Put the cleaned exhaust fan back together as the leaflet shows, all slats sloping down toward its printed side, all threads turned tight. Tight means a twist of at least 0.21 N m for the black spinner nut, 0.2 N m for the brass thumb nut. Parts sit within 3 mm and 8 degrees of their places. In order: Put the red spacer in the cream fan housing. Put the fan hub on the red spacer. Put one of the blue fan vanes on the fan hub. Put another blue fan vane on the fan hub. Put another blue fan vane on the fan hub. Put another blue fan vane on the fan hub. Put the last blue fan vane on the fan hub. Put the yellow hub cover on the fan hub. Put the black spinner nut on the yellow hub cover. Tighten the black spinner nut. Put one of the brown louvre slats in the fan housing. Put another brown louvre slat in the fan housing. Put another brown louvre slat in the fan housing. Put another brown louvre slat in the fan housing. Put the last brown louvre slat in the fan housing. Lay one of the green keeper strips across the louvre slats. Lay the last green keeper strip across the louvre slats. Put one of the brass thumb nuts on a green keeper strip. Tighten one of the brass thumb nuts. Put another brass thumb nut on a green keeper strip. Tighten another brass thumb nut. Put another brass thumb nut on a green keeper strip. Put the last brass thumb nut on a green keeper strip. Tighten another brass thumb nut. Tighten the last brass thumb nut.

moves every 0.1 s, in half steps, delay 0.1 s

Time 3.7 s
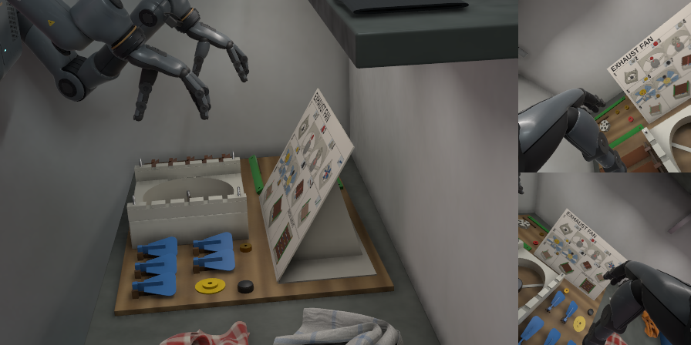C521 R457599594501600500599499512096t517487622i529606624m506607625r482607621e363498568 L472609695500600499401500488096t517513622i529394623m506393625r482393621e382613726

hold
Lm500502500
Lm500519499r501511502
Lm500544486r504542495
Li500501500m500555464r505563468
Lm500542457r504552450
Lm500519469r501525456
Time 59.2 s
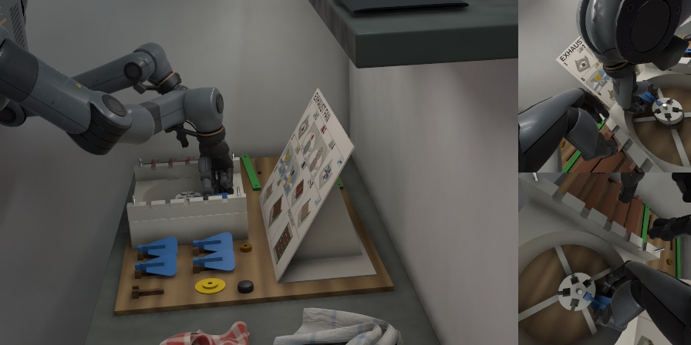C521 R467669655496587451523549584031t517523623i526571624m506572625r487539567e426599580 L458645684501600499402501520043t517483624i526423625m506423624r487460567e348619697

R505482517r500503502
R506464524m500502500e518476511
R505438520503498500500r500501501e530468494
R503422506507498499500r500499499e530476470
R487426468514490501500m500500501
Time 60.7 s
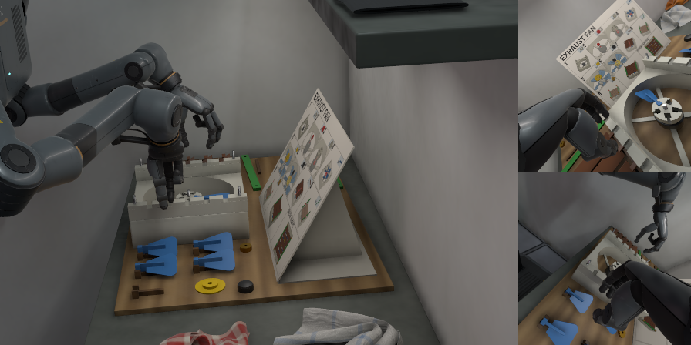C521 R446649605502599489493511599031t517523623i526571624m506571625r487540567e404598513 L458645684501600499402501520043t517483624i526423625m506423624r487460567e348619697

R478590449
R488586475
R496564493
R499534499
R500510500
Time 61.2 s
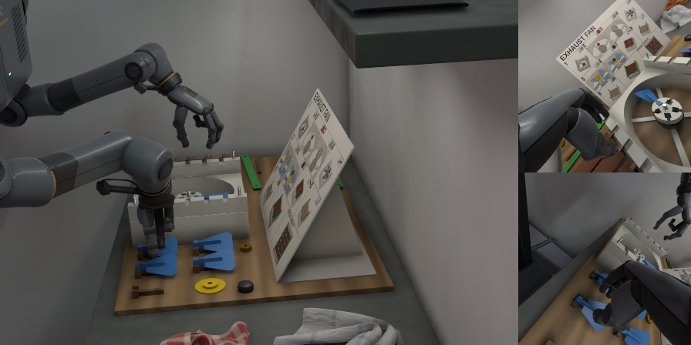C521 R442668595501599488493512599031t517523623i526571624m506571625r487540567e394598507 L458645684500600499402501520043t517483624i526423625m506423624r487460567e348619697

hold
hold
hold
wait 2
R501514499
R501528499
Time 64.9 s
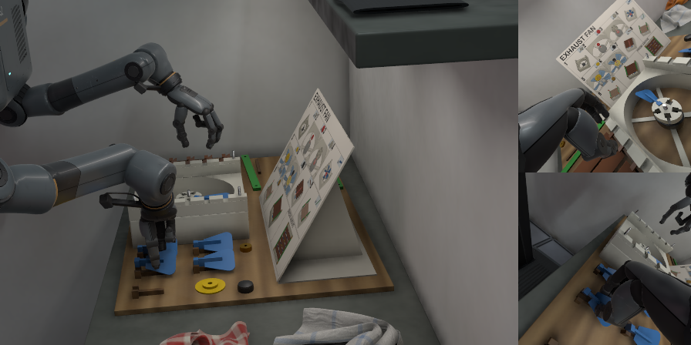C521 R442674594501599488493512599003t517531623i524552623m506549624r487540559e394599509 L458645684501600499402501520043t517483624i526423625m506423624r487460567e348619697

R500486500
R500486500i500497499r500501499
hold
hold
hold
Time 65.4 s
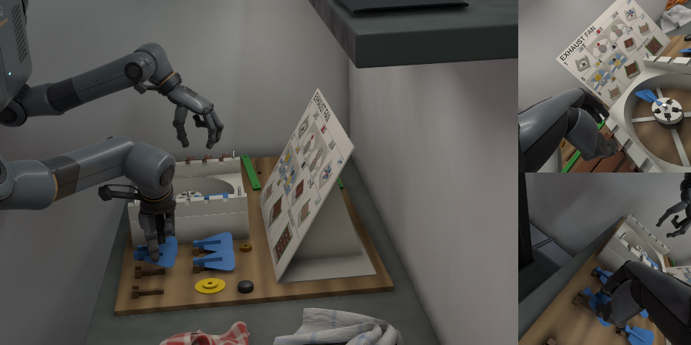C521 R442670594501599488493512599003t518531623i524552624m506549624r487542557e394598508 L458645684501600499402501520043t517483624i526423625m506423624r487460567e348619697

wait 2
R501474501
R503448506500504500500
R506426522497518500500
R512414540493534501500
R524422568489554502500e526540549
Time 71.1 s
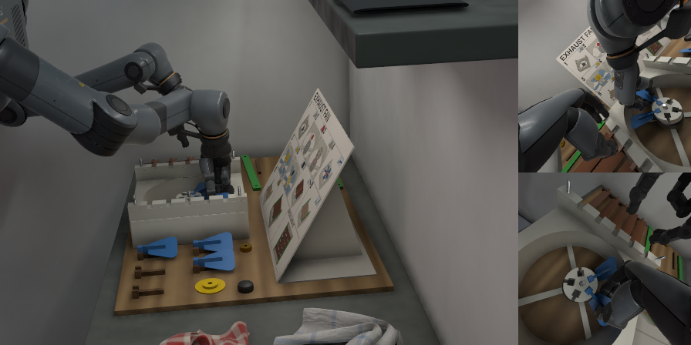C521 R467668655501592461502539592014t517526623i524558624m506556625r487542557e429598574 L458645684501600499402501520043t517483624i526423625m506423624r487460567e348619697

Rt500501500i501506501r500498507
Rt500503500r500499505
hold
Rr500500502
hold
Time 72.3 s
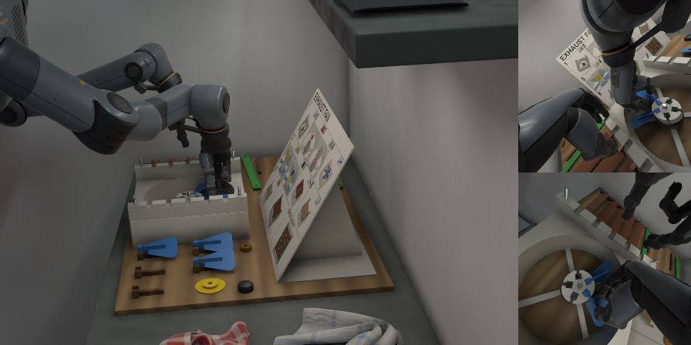C521 R467665657501592461502539592022t517527623i525566625m506566625r487540567e430597574 L458645684500600499402501520043t517483624i526423625m506423624r487460567e348619697

R501432472504498502500t500496500i500504500m500504500e515488454
R503432443507498502500
R504454412511496501500i500502500
R507476391514496501500
R507488380514494503500
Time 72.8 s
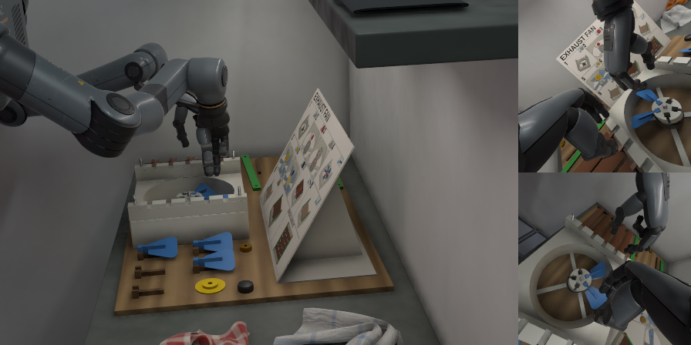C521 R468648646502594467500533594030t517524623i526570625m506570625r487540567e433595558 L458645684501600499402501520043t517483624i526423625m506423624r487460567e348619697

R506494381514494503500
R506498381514494503500
R506504381514494503500
R505522390513496502500
R506544403513496502500
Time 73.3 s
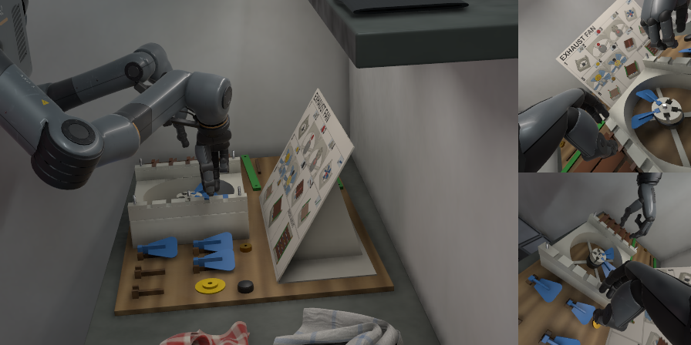C521 R470647614502598481495519598030t517523623i526570625m506570625r487540567e422595527 L458645684500600499402501520043t517483624i526423625m506423624r487460567e348619697

R505572428510496502500
R503588456
R501578480
R500556494500500500500
R499530501
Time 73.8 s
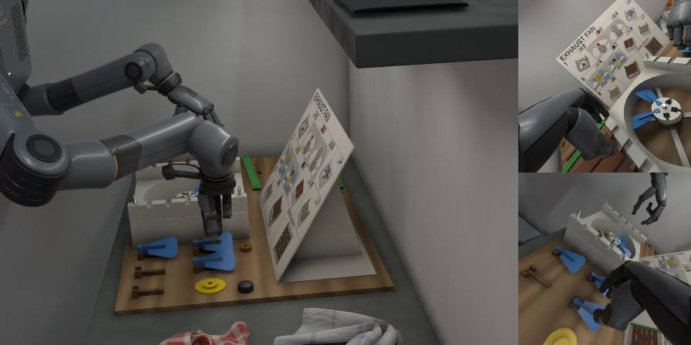C521 R471665598501599488492513599030t517523623i526570625m506570625r487540567e413597519 L458645684500600499402501520043t517483624i526423625m506423624r487460567e348619697

hold
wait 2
R500500500
hold
hold
R500514497
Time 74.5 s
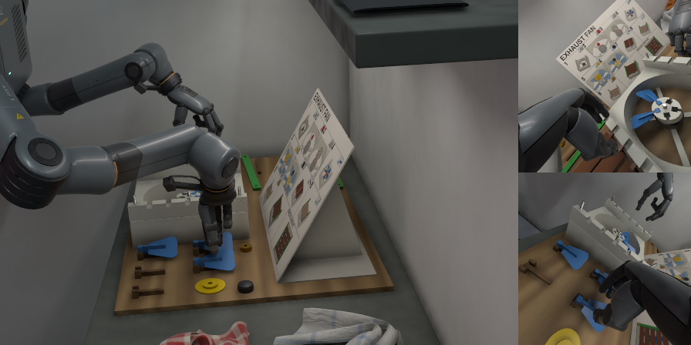C521 R471669598501599488492512599030t517523623i526570625m506570625r487540567e412598520 L458645684500600499402501520043t517483624i526423625m506423624r487460567e348619697

R500528494500502497500
R499534496
R499530499
R499518499
hold
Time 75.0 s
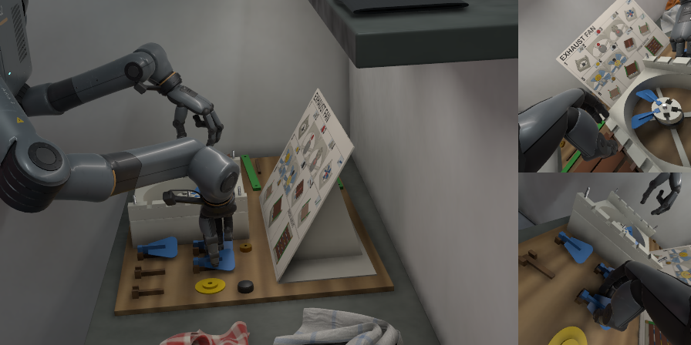C521 R471676597502599488493512599030t517523623i526570625m506570625r487540567e411600522 L458645684501600499402501520043t517483624i526423625m506423624r487460567e348619697

hold
Rt500503500i500497500m500497500
Rt500505500i500495500m500495500
Ri500495500m500495500
Rt500504500i500495500m500495500
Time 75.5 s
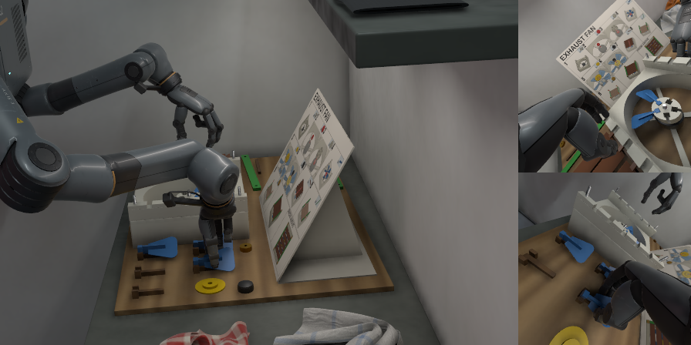C521 R471676597502599488493512599024t517526623i525567625m506567625r487540567e411600522 L458645684501600499402501520043t517483624i526423625m506423624r487460567e348619697

Rt500504500i500495500m500495500
Rt500499500i499495500m500495500
Rt500498500i499494500m500494500
Ri499494500m500494500
Ri499494500m500494500
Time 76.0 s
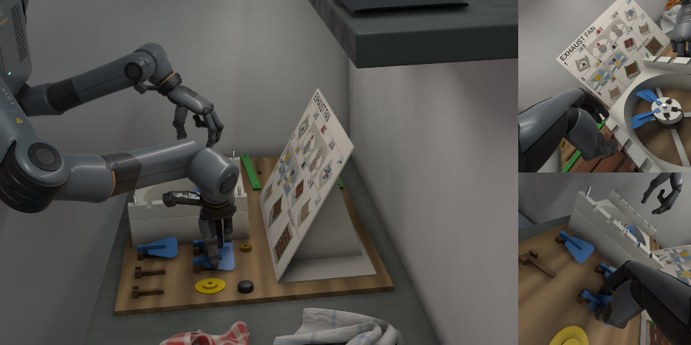C521 R471676597502599488493512599015t517527624i525559625m506559625r487540567e411600522 L458645684501600499402501520043t517483624i526423625m506423624r487460567e348619697

Ri499494500m500494500
Rt500503499i500498499m500499499
Rt501508498i500497498m500497498r500500499
Rt500506500i500498500m500498500r500501500
Rt500501500i500499500m500499500
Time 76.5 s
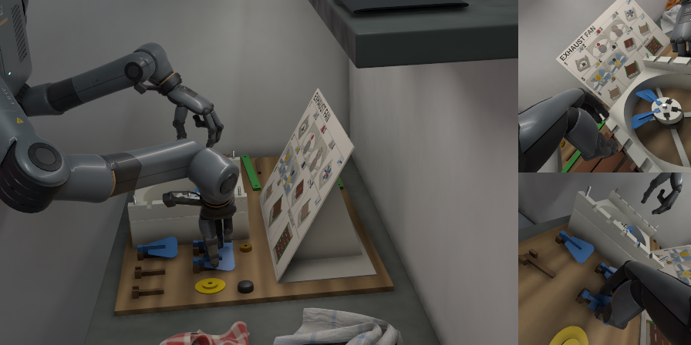C521 R471676597502599488493512599007t517529623i524553624m506553624r487540566e411600522 L458645684501600499402501520043t517483624i526423625m506423624r487460567e348619697

Rt500504499i500497499m500498499r500500499
Rt501509498i500495498m500497498r500500497
hold
R501498501t501510498i500495499m500496499r500500497
R501496501r500500497
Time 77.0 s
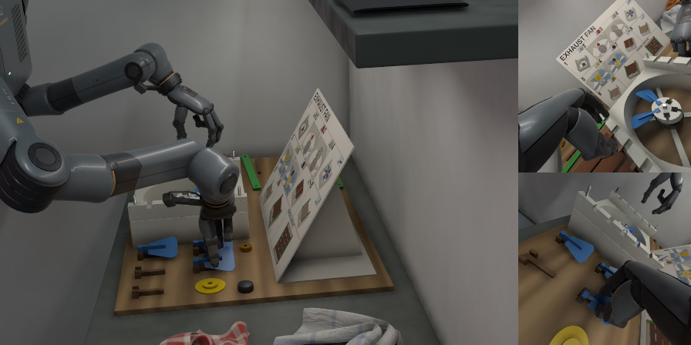C521 R471676597502599488493513599004t517530623i524551624m506552624r487541564e411600522 L458645684501600499402501520043t517483624i526423625m506423624r487460567e348619697

R501494501m500496498
R501494501r500500497
R500492500
R499488499t501511497m500497499r500501497
R499486499
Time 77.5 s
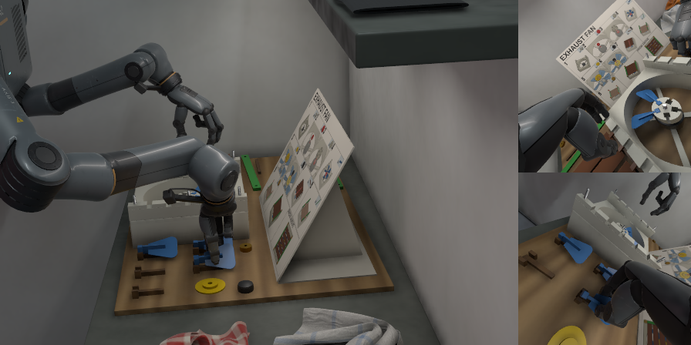C521 R471674597502599488493512599004t516530623i524551624m506551624r487541560e411600521 L458645684500600499402501520043t517483624i526423625m506423624r487460567e348619697

R500486500
R500486500r500501498
R500486500
R500492500
hold
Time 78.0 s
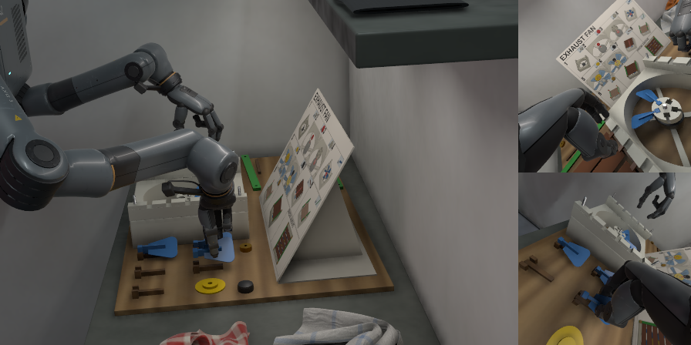C521 R471670597502599488493512599004t516530623i524551624m506551624r486542557e411599520 L458645684500600499402501520043t517483624i526423625m506423624r487460567e348619697

R500500500
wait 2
R500476503500502500500
R498448507499506501500
R495428524494522500500
R488420546492542500500
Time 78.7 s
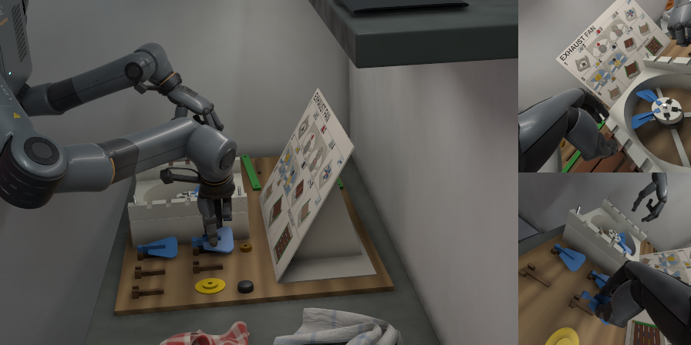C521 R471663598502599487497513599004t516530623i524551624m506551624r486542556e412597519 L458645684500600499402501520043t517483624i526423625m506423624r487460567e348619697

R483428570487564501500
R479440590483582502500
R478452598481592503500
R480456600483596505500
R478466598484594509500
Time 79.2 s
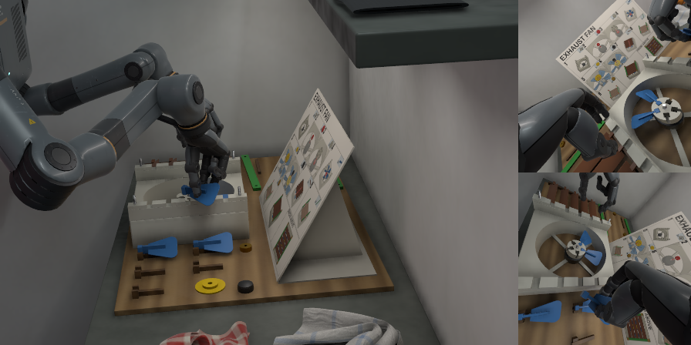C521 R464645621483596477567528569004t516530623i524551624m506551624r486542556e416605536 L458645684500600499402501520043t517483624i526423625m506423624r487460567e348619697

R480480594485590511500
R481506580490578509500
R484536563494562508500e502508579
R490566539495540507500e515490535
R495582518498522504500e517488509
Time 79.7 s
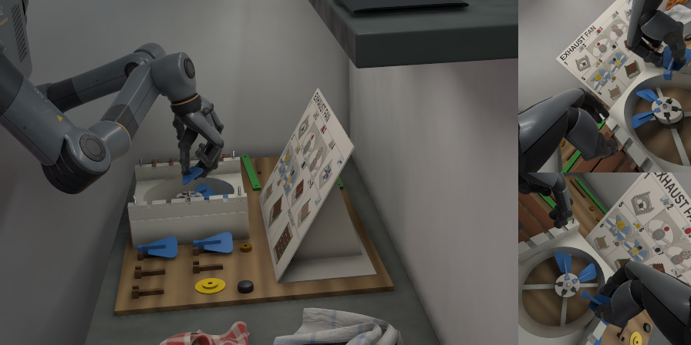C521 R459650641462592486591539513004t516530623i524551624m506551624r486542556e420608560 L458645685501600499402501520043t517483624i526423625m506423624r487460567e348619697

R498574504501510501500t502510497i500495498m500498499e503498500
R500554500e494506500
R499530501e494504500
hold
R500500500500500500500
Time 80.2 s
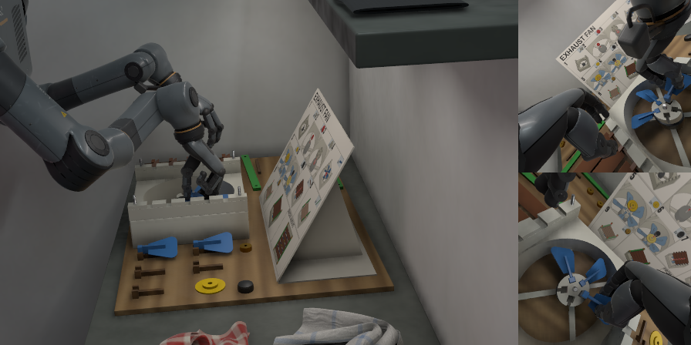C521 R459662642461591489591540509004t517530623i524550624m506551624r486542556e420608561 L458645684501600499402501520043t517483624i526423625m506423624r487460567e348619697

R500500497
hold
hold
hold
R497502500500506497500
R494506500502510496500
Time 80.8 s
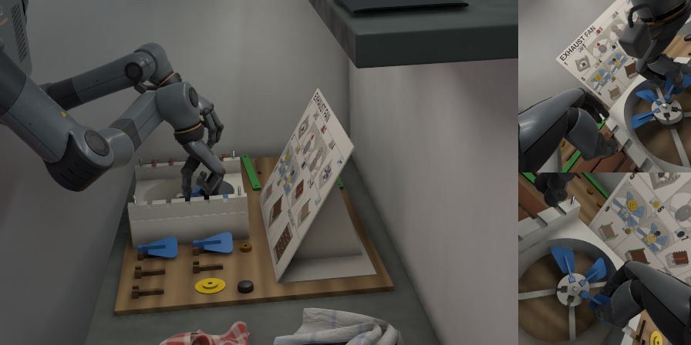C521 R459662642461591489591540509004t517530623i524550624m506551624r486542556e420608560 L458645684500600499402501520043t517483624i526423625m506423624r487460567e348619697

R494512500502508496500
R496516498
R499510499
hold
hold
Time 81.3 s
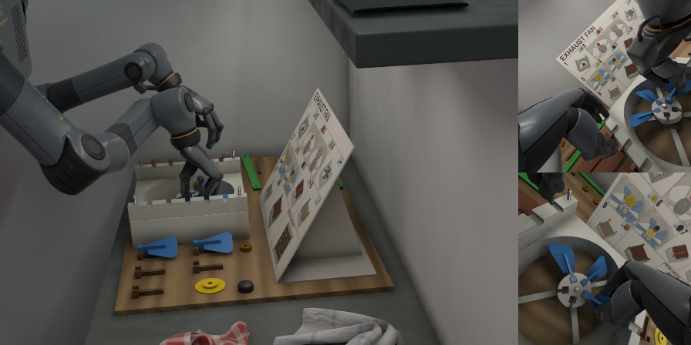C521 R458665642463592491593538505004t517530623i524550624m506551624r486542556e418610560 L458645684501600499402501520043t517483624i526423625m506423624r487460567e348619697

hold
hold
hold
hold
R500490500
R500480500
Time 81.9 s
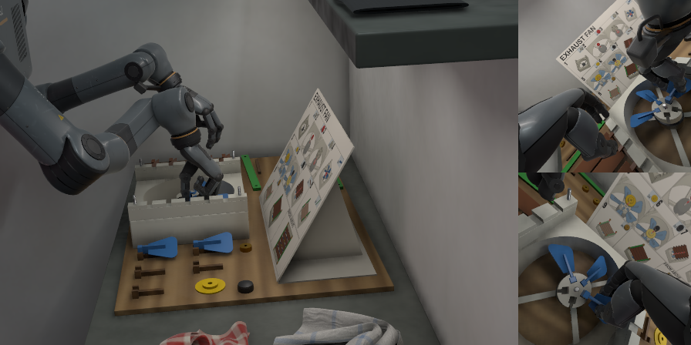C521 R458664642463592491592538505004t517531623i524550624m506551624r486542556e418610560 L458645684501600499402501520043t517483624i526423625m506423624r487460567e348619697

R500484500
hold
hold
hold
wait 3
R500504503496498501500
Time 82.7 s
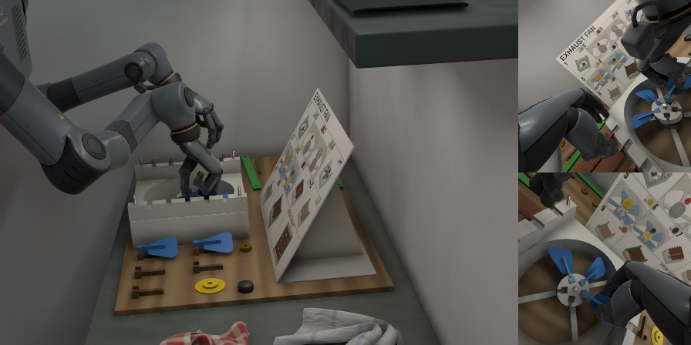C521 R458662642463592491592538505004t517531623i524550624m506551624r486542556e418609560 L458645684500600499402501520043t517483624i526423625m506423624r487460567e348619697

R498508504494496503500
R500512503496496501500
R500514500
R500510500
hold
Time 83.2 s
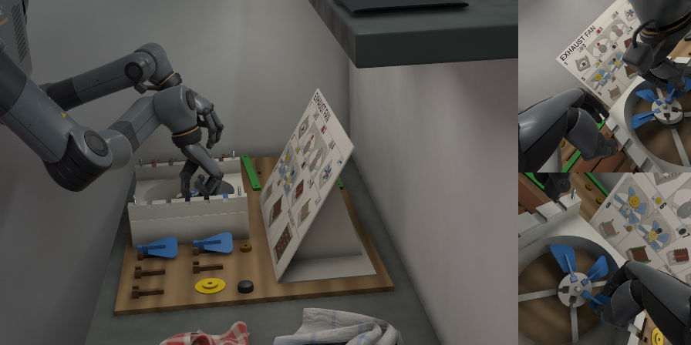C521 R458665642462592487592539506004t517531623i524550624m506551624r486542556e419609562 L458645684500600499402501520043t517483624i526423625m506423624r487460567e348619697

hold
hold
Rm500499500
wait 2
R500506500
R501514501500496500500
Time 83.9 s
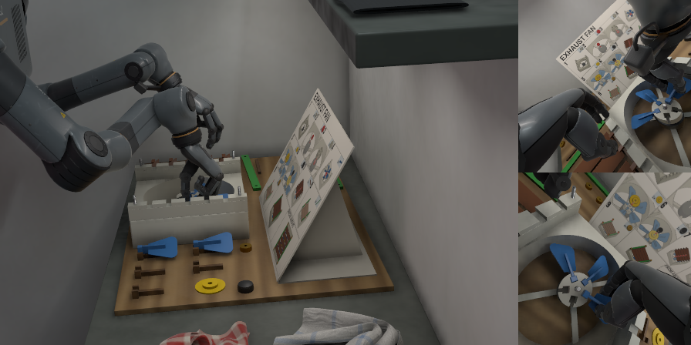C521 R458665642462592487592539506004t517531623i524551624m506551625r486542556e418609562 L458645684500600499402501520043t517483624i526423625m506423624r487460567e348619697

R508516506500476500500
R518514511500454500500
R523508519500438500500
R524502524500428500500e536468507
R521500529501422501500e538466512
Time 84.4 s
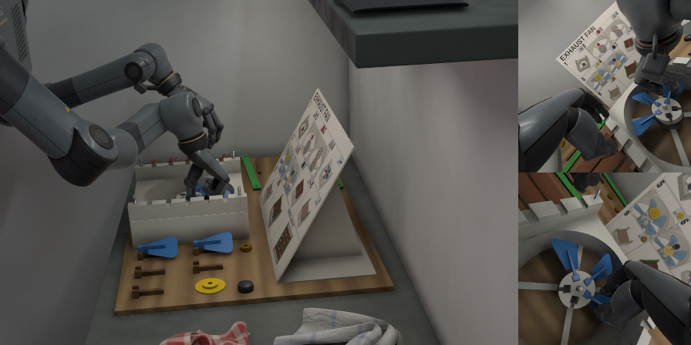C521 R462668644468592476586539533004t516531623i524550624m506552625r486542556e422606563 L458645684501600499402501520043t517483624i526423625m506423624r487460567e348619697

R518500532501420501500e532468517
R513500535501420499500e526470522
R507498534501424499500
R501498531501432501500
R499500525501444501500t502508498i500496498
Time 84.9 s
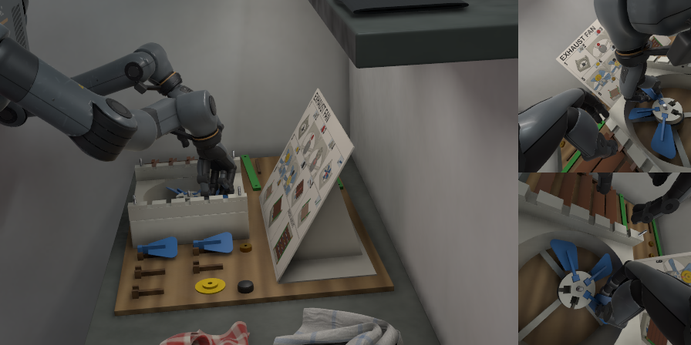C521 R467668653495592460536539585004t516531623i524551624m506552625r486542556e431596570 L458645684501600499402501520043t517483624i526423625m506423624r487460567e348619697

R498500515501468499500t500503500i500499500m500499500
R498500504500490500500t500499500i500501500m500501500
Rt500499500i500501500m500502500
R499498499t500498500i500502500m500503500
Rt500498500i500503500m500503500
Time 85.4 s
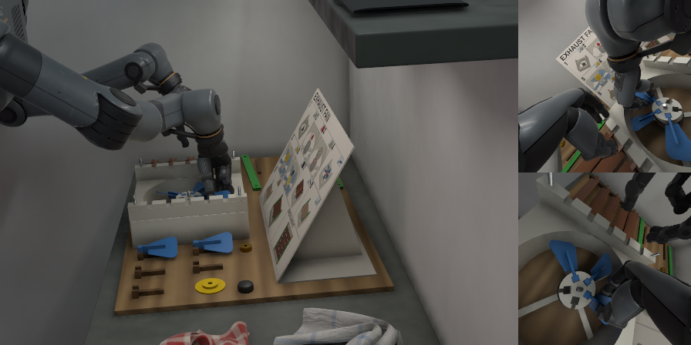C521 R467668656502592460517539590006t516529623i524552624m506552625r486542556e432595572 L458645684501600499402501520043t517483624i526423625m506423624r487460567e348619697

Rt500495500i501507500m500507500r500499502
Rt501495500i501513500m500512500r500499505
Rt501497500r500499505
Rt501501500r500499506
Rt500503500m500502500r500499505
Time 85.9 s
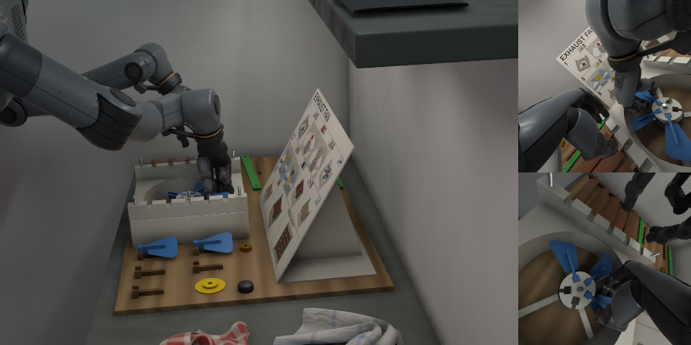C521 R467668656502592460518539590023t517524623i525563624m506564625r487541561e432595572 L458645684500600499402501520043t517483624i526423625m506423624r487460567e348619697

Rt500503500r500499504
Rr500500503
hold
R500500500
hold
hold
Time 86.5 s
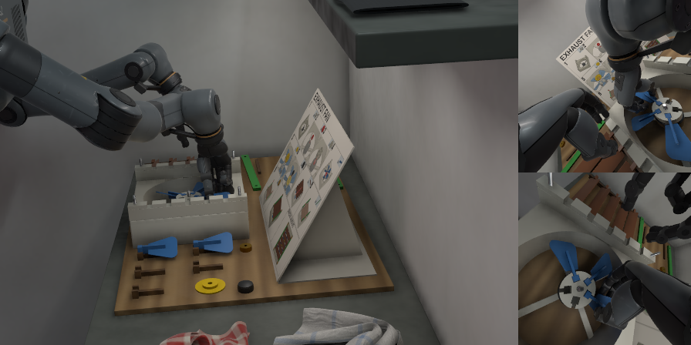C521 R467668656502592460518539590022t517527623i525566624m506566625r487540567e432595572 L458645684501600499402501520043t517483624i526423625m506423624r487460567e348619697

R499496501
R500480508
R501460513
R497440506504498499500
R492426491510494499500t500497500i500504500m500503500
R478428458526486498500t500496500m500504500
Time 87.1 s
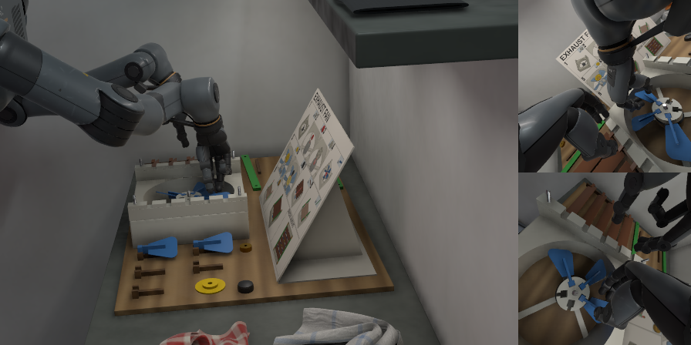C521 R467658657504593462517537592022t517527623i525566624m506566625r487540567e434592567 L458645685500600499402501520043t517483624i526423625m506423624r487460567e348619697

R462438426543476499500
R447458394561466501500
R439480380572460505500e417496299
R442492385566462507500e413476333
R451494401558468510500e410488387
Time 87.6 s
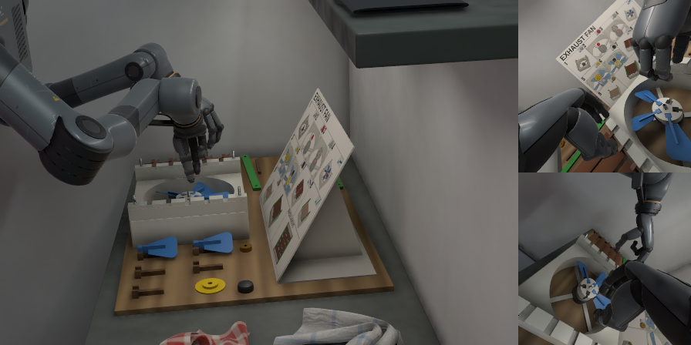C521 R456646638508599507492494600030t517523623i526570624m506570625r487540567e424594529 L458645684500600499402501520043t517483624i526423625m506423624r487460567e348619697

R455502412546476509500e400512426
R455518412528486507500e405510443
R454544417511494503500
R464578433
R478592458500498503500
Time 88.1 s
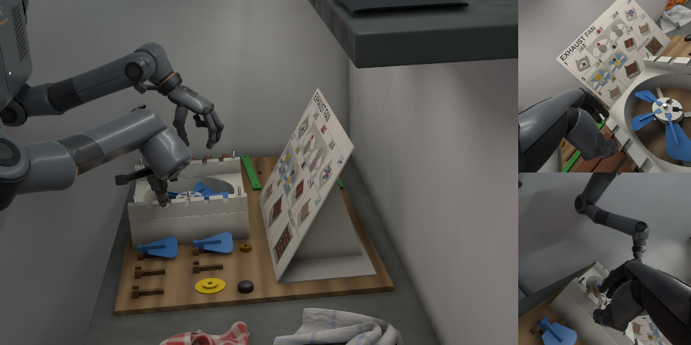C521 R443650614499591541476460589030t517523623i526570624m506570625r487540567e399593507 L458645684501600499402501520043t517483624i526423625m506423624r487460567e348619697

R489582483
R497556497
R500526500
R499506499
hold
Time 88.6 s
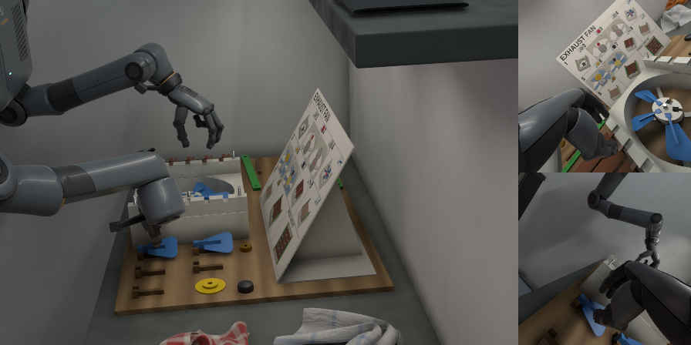C521 R440667609497591541475460588030t517523623i526570624m506570625r487540567e395599509 L458645684500600499402501520043t517483624i526423625m506423624r487460567e348619697

hold
hold
hold
hold
hold
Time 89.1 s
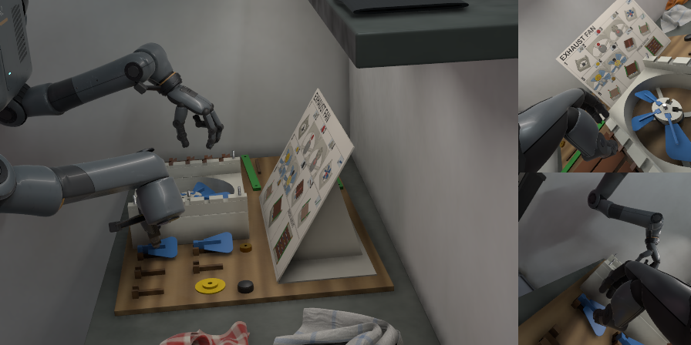C521 R440667609497591540475460588030t517523623i526570624m506570625r487540567e395599509 L458645684500600499402501520043t517483624i526423625m506423624r487460567e348619697

R503514506503500497500
R502530511506500497500
R501534516
R499528514
R500516508
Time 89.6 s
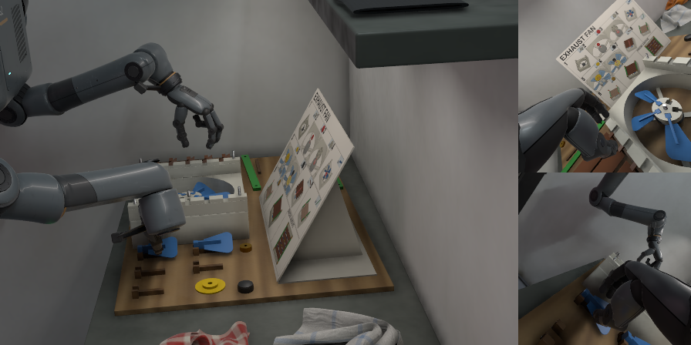C521 R440673612498590543475458587030t517523623i526570624m506570625r487540567e394603513 L458645684500600499402501520043t517483624i526423625m506423624r487460567e348619697

hold
hold
R500502500t500502500i500498500m500497500
Rt500504500i500496500m500495500
Ri500496500m500495500
Rt500504500i500496500m500494500
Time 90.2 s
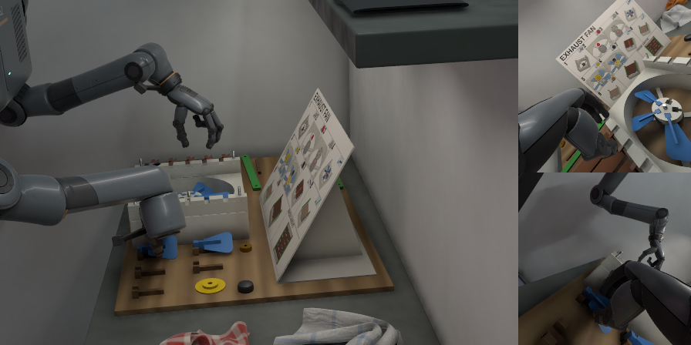C521 R440674612498590543475458587027t517524623i525568625m506568625r487540567e395603513 L458645684501600499402501520043t517483624i526423625m506423624r487460567e348619697

Rt500504500i500495500m500499499
Rt500505500
Rt500505500i500495500
R499500501500498500500t500506500i500501500
Rt500507500i500501500
